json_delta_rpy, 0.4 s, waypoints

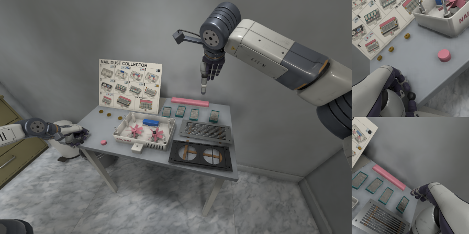R 625 21 301, 0 0 -100, 100 0 0, 96, tips 15 -12 123, 21 106 124, 4 106 125, -13 107 122, -28 104 102. L 451 581 -1, 0 0 -100, -99 13 0, 11, tips 17 -28 106, 17 -65 108, 6 -44 74, -10 -40 66, -21 -39 60. Base. Head 13 40. Camera 133 19 540, 74 17 -65, 23 -97 0

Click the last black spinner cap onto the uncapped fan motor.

{"left": {"position": {"x": 0.1, "y": 0.0, "z": 0.2}, "grip": 0.05, "thumb": {"thumb_x": 0.0, "thumb_y": -3.6, "thumb_z": 0.0}, "index": {"index_x": 1.3, "index_y": 7.4, "index_z": 0.1}, "middle": {"middle_x": 0.0, "middle_y": 0.0, "middle_z": 0.1}, "ring": {"ring_x": -0.1, "ring_y": -0.1, "ring_z": -0.1}, "little": {"little_x": 0.6, "little_y": -0.1, "little_z": -0.5}}, "base": {"forward": -0.1, "left": 0.0, "turn_left": 0.0}}
